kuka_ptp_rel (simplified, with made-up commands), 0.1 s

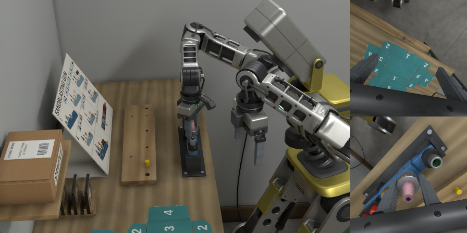R joints 111 53 -101 126 -76 88 -62, 344 -181 117, -1 0 -100, 73 68 0, 38. L joints 147 52 -107 95 128 -115 47, 350 270 355, 0 0 -100, 0 100 0, 110. Torso joints 375. Camera 891 1368 1244, -25 -80 -55, -95 32 -3

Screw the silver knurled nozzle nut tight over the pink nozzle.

R: PTP_REL {A1 0.19, A2 0.03, A3 -0.25, A4 0.07, A5 -0.03, A6 -0.23, A7 12.51}
R: GRIP(26.9)
